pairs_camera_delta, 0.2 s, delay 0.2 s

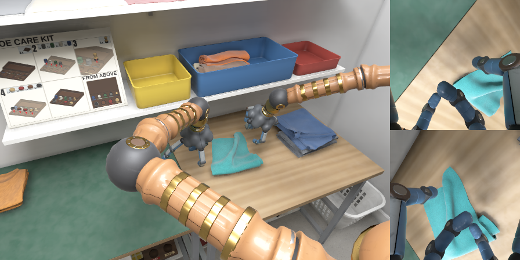R 277 -2 1241, -20 43 88, 29 88 -37, 95, tips 0 -57 179, 139 0 161, 0 58 178, 22 0 138. L 3 93 1097, -2 59 80, -31 -77 56, 94, tips 0 57 179, 140 0 161, 0 -57 179, 23 0 138. Base. Camera 920, 1 -77 -64

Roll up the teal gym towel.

R: position x=-4 y=+39 z=-34 rotation rx=-12.6 ry=+1.1 rz=-2.5 grip=+1 thumb thumb_x=+0 thumb_y=+0 thumb_z=+0 index index_x=+1 index_y=+0 index_z=-1 middle middle_x=+0 middle_y=+0 middle_z=+0 ring ring_x=+0 ring_y=+0 ring_z=+0 | L: position x=+68 y=+4 z=+30 rotation rx=-4.4 ry=+2.1 rz=-1.7 grip=+1 thumb thumb_x=+0 thumb_y=-1 thumb_z=+0 index index_x=+0 index_y=+0 index_z=+0 middle middle_x=+0 middle_y=+0 middle_z=+1 ring ring_x=+0 ring_y=+0 ring_z=+0 | base forward=+0 left=+0 turn_left=+0.0
